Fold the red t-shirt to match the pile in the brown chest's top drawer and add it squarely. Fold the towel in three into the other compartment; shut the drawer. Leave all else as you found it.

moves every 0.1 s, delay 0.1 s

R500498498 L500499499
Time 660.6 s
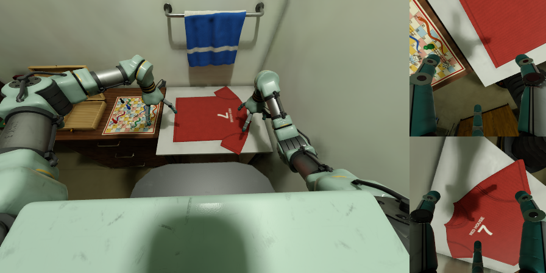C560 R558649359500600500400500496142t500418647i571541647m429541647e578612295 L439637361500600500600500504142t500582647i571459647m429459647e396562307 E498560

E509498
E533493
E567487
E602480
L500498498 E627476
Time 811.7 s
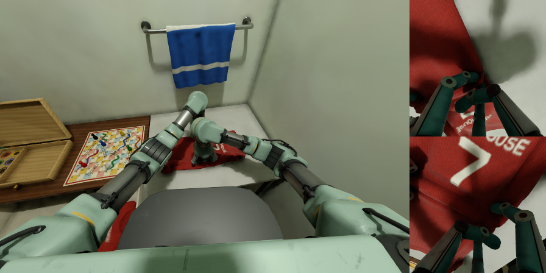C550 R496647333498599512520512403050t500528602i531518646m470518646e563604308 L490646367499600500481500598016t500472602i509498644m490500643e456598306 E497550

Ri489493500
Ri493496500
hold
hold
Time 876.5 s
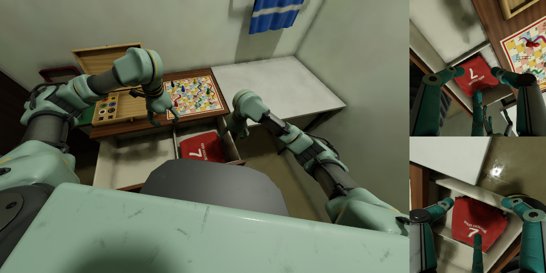C558 R529639340497598518500518402099t500443647i550529647m450529647e586602292 L457610335497599510475489596056t500536647i531482647m469482647e393571312 E508558

R480498507499515502500 L493503493502500501500
R480498506499515502500 L493502493
R480497507499515502500 L493502493
R480497507498515503500 L493502493501500500500
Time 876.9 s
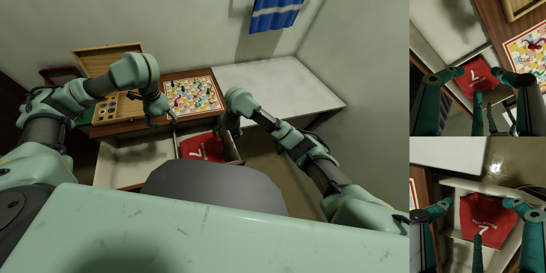C558 R523639342497598517484517403099t500443647i550529646m450529647e579601295 L455611334497599512475488596056t500536647i531482647m469482647e391571310 E508558

R480497507498515503500 L493502493501500500500
R480498507498515503500 L493502493
R480498507499514502500 L493502493502500500500
R480497507499515502500 L493502493
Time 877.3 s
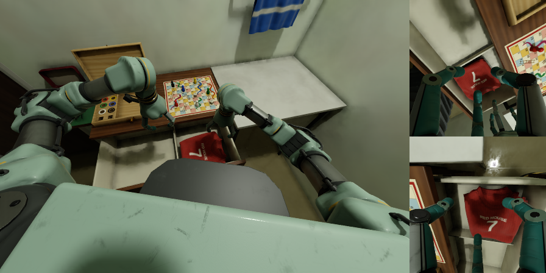C558 R516639345497599515468514406099t500443647i550529646m450529647e573599298 L452612332497599513475487596056t500536647i531482647m469482647e389572308 E508558

R480497507499515502500 L493502493
R480497507499515502500 L494502493501500501500
R480497507499515502500 L494502493
R480498507498515502500e475498505 L493502493502501501500
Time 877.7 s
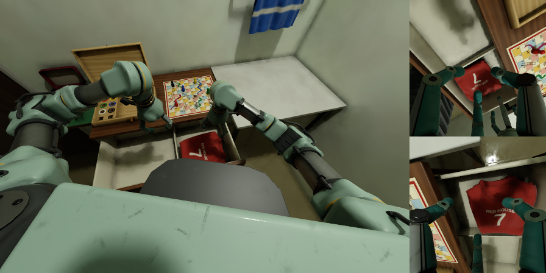C558 R510638347498599514453512412099t500443647i550529646m450529647e567597301 L450613330497599514475485596056t500536647i531482647m469482647e387572306 E508558

R480498507498515503500 L493502493
R480498507498515503500 L493502493
R480497506499515503500 L493502492501500500500
R480497507499514502500 L493502493
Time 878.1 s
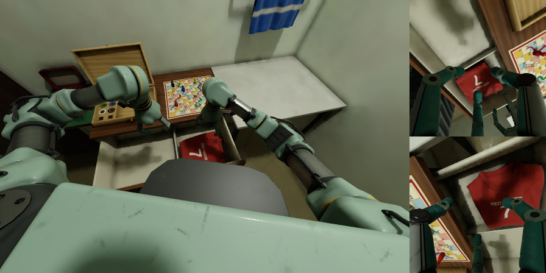C558 R504638350497599513440508421099t500443647i550529646m450529647e560596303 L448614328496599516476484596056t500536647i531482647m469482647e384573303 E508558

R481497506499514502500 L494502493502500500500
R487498504 L496501495
R493498502500506501500 L498500496501500500500
R498498500
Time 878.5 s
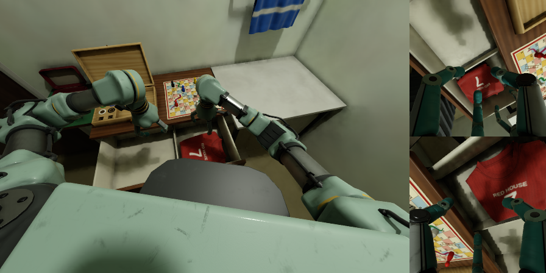C558 R498638352497599512430506429099t500443647i550529646m450529647e555595304 L446615327496598517476483596056t500536647i531482647m469482647e382574301 E508558

hold
hold
hold
Ri482490500
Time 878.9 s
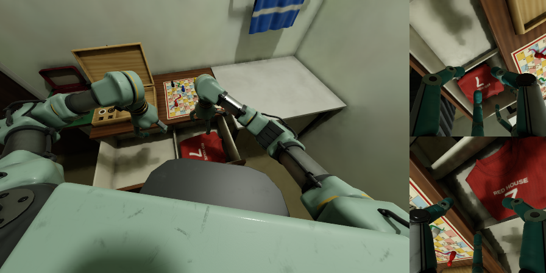C558 R498638352497599512428506430099t500443647i550529646m450529647e555595304 L446615327496598517476483596056t500536647i531482647m469482647e382574301 E508558

Ri487492503
Ri482489499
Ri480488495
Ri480488494
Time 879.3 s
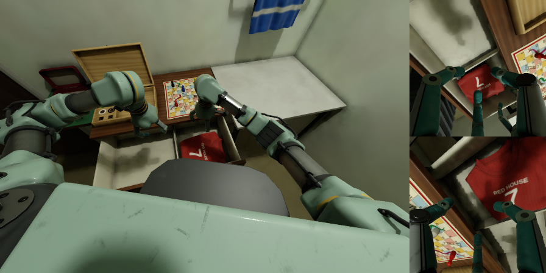C558 R498638352497599512429506430083t500443647i529517646m450529647e555595304 L446615327496598517476483596056t500536647i531482647m469482647e382574301 E508558

Ri481489492
Ri482490490
Ri483490489
Ri484491487
